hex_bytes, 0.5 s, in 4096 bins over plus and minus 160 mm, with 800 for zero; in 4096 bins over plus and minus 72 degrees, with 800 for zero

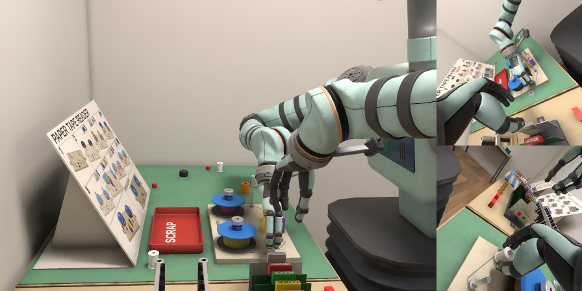R 125 396 798, 2 100 -3, -17 -3 -98, 24, tips 12 21 104, 20 58 105, 6 58 105. L 125 266 643, 0 100 0, 42 0 -91, 33, tips 13 -17 104, 18 -62 105, 3 -62 105. Base. Camera 438, 1 25 97, 100 -3 0

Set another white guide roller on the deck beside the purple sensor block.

6718DC56180C7F8800A568017E180B806826805800829800800800800800800800973800800800800800800800800800800800800
